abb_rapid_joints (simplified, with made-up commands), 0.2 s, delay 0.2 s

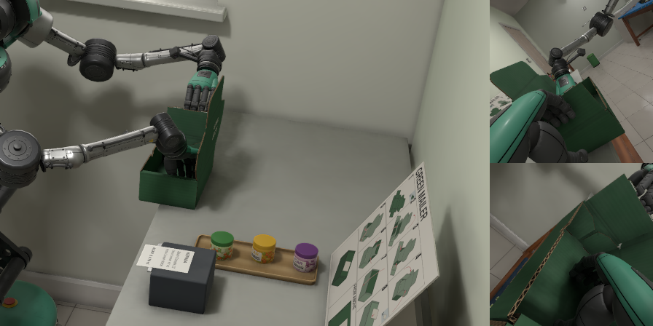R joints 66 26 -58 76 81 -65 -56, 585 -35 17, 19 1 -98, 4 100 2, 69, tips 14 5 124, 20 90 125, 4 89 125, -13 90 122, -28 90 109. L joints 57 26 -18 65 95 -97 -72, 570 160 112, -2 -43 -90, 2 90 -43, 50, tips 15 -14 124, 21 -79 125, 4 -80 125, -13 -80 122, -27 -82 109. Torso joints 222. Base. Camera 841 -1755 975, -6 89 -45, 99 12 11
T_ROB_R: MoveAbsJ [65.9,26.5,-57.6,76.1,81.2,-65.3,-55.8], v10, fine, tool0;
T_ROB_R: g_MoveTo 68.9;
T_ROB_R: Set_thumb [14.1,5.5,123.8];
T_ROB_R: Set_index [20.3,90.2,125.3];
T_ROB_R: Set_middle [4.1,88.5,125.0];
T_ROB_R: Set_ring [-12.6,89.7,121.6];
T_ROB_R: Set_little [-27.5,90.1,108.9];
T_ROB_L: MoveAbsJ [57.5,26.1,-17.9,64.5,95.4,-96.7,-72.3], v10, fine, tool0;
T_ROB_L: g_MoveTo 50.3;
T_ROB_L: Set_thumb [15.3,-14.0,124.0];
T_ROB_L: Set_index [20.7,-79.2,125.1];
T_ROB_L: Set_middle [4.0,-79.5,125.1];
T_ROB_L: Set_ring [-12.6,-80.2,121.5];
T_ROB_L: Set_little [-27.4,-81.7,109.2];
Set_torso [221.6];
Set_base [0.0,0.0,0.0];

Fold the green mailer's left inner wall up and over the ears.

T_ROB_R: MoveAbsJ [65.7,26.0,-58.1,74.8,80.8,-65.1,-56.4], v40, fine, tool0;
T_ROB_R: g_MoveTo 69.1;
T_ROB_R: Set_thumb [15.4,4.5,123.9];
T_ROB_R: Set_index [20.7,89.2,125.6];
T_ROB_R: Set_middle [4.1,88.7,125.0];
T_ROB_R: Set_ring [-12.6,89.5,121.5];
T_ROB_R: Set_little [-27.5,90.6,108.8];
T_ROB_L: MoveAbsJ [56.4,21.4,-21.1,65.3,91.7,-91.8,-71.0], v150, fine, tool0;
T_ROB_L: g_MoveTo 49.0;
T_ROB_L: Set_thumb [15.4,-16.3,124.0];
T_ROB_L: Set_index [20.9,-77.9,125.0];
T_ROB_L: Set_middle [4.0,-79.2,125.1];
T_ROB_L: Set_ring [-12.6,-78.2,121.5];
T_ROB_L: Set_little [-27.4,-81.2,109.2];
